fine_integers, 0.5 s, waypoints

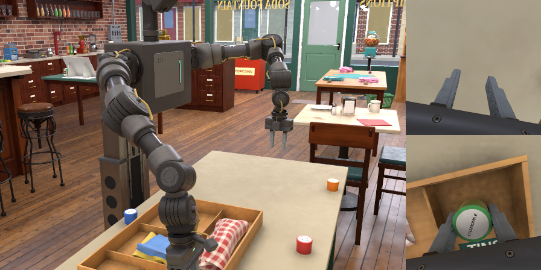R 571 -606 28, 16 1 -99, 8 -100 0, 46. L 505 270 152, 0 0 -100, 100 0 0, 40. Base. Camera 1001 -1350 657, -45 85 -26, 88 47 0
57132,-60636,2786,-31236,-1308,-2586,4597,50461,26963,15193,-22192,-22199,52,3974,0,0,0

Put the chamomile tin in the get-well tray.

57200,-60600,2315,-31236,-1310,-2585,4158,50515,27010,15198,-22193,-22198,61,3974,-2,0,-1
